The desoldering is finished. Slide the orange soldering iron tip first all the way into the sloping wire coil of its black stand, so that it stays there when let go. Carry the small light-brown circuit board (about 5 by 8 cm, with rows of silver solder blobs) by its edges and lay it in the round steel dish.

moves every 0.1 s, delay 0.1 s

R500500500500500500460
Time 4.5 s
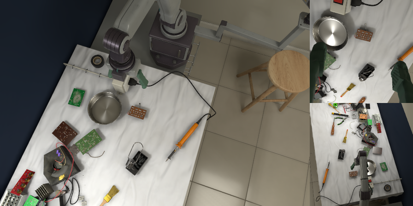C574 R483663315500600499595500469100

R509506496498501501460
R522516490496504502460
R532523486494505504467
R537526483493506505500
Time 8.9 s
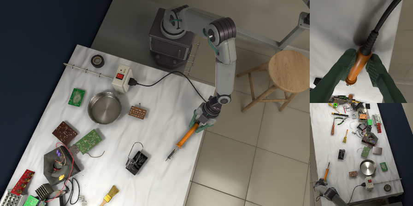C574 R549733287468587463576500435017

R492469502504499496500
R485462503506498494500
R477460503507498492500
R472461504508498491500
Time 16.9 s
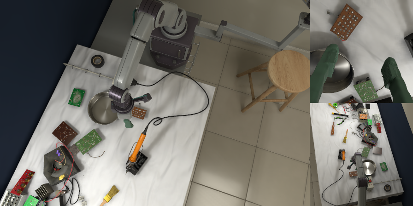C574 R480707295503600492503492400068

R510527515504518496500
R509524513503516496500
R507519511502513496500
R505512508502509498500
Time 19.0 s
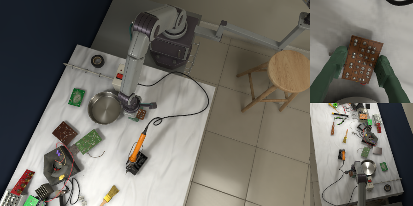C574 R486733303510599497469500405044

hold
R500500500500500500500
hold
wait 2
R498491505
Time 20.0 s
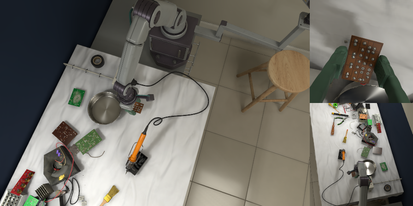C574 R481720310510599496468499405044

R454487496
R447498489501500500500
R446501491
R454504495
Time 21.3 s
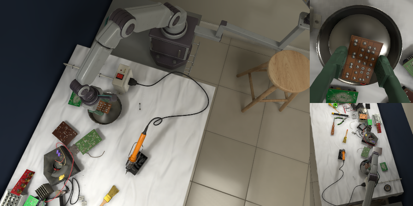C574 R449721307510599497468500405044

R500515500
R500511500
R500507500
R500503500
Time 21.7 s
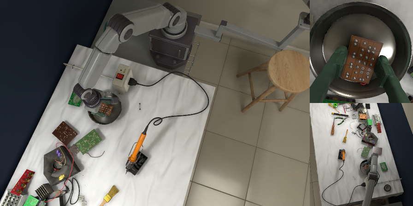C574 R450728307510599497468500405044

hold
R500500500
hold
hold
R500501500
R500502500
R500500500
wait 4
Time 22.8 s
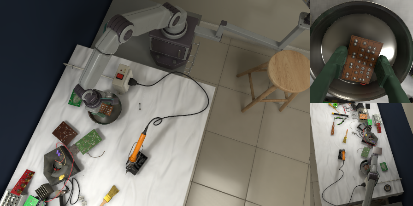C574 R450729307510599497468500405044

hold
R500500500500500500518
hold
hold
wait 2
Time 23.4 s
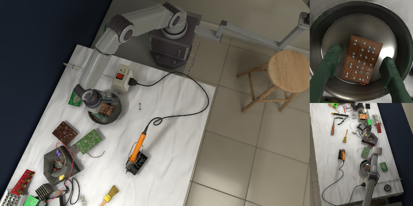C574 R450729307510599497468500405062

hold
R500498500
R500486500
R500470500
R500460500
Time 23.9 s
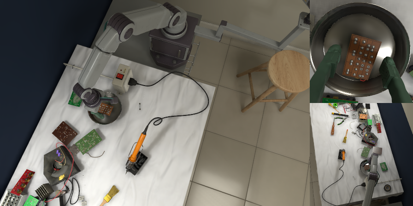C574 R450723307510599497469500405062

R500458500
R500463500
R500471500
R500483500
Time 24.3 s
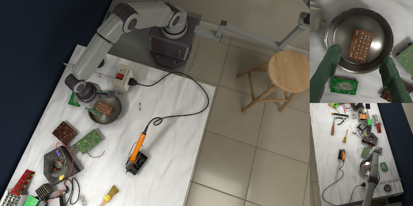C574 R450708307510599497468500405062

hold
hold
hold
hold
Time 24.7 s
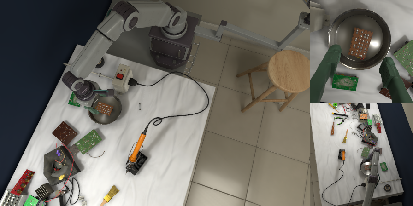C574 R450705307510599497469500405062

hold
hold
hold
hold
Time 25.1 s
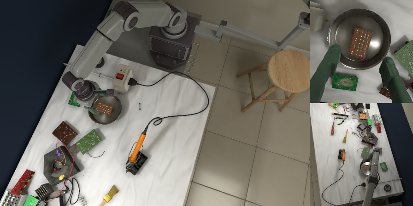C574 R450705307510599497469500405062

hold
hold
hold
hold
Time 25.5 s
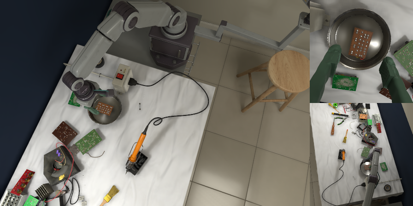C574 R450705307510599497469500405062

done
